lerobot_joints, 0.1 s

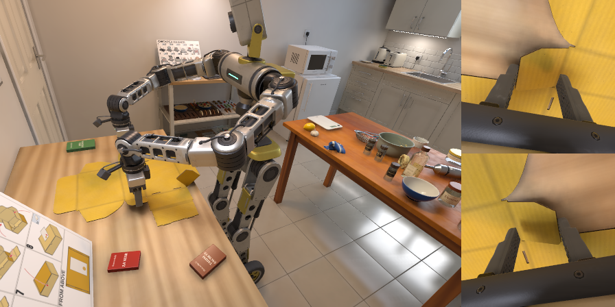R joints 70 29 -83 75 75 -81 47, 515 -149 894, 0 4 -100, -2 -100 -4, 51. L joints 70 29 -82 73 75 -81 44, 520 151 894, 0 -4 -100, -1 -100 4, 51. Torso joints 482. Base. Camera 578 805 1466, -44 -73 -53, -88 47 10
{"right_j1.pos": 69.8, "right_j2.pos": 29.2, "right_j3.pos": -83.1, "right_j4.pos": 75.3, "right_j5.pos": 75.5, "right_j6.pos": -80.8, "right_j7.pos": 47.3, "right_grip.pos": 47, "left_j1.pos": 69.7, "left_j2.pos": 28.6, "left_j3.pos": -82.3, "left_j4.pos": 73.5, "left_j5.pos": 75.4, "left_j6.pos": -81.1, "left_j7.pos": 43.7, "left_grip.pos": 47, "t1.pos": 481.6, "forward.pos": 0.0, "left.pos": 0.0, "turn_left.pos": 0.0}

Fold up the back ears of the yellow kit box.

{"right_j1.pos": 70.8, "right_j2.pos": 28.1, "right_j3.pos": -82.3, "right_j4.pos": 75.7, "right_j5.pos": 76.4, "right_j6.pos": -81.9, "right_j7.pos": 48.0, "right_grip.pos": 46, "left_j1.pos": 70.5, "left_j2.pos": 27.7, "left_j3.pos": -81.6, "left_j4.pos": 74.1, "left_j5.pos": 76.2, "left_j6.pos": -82.1, "left_j7.pos": 44.6, "left_grip.pos": 46, "t1.pos": 481.4, "forward.pos": 0.0, "left.pos": 0.0, "turn_left.pos": 0.0}
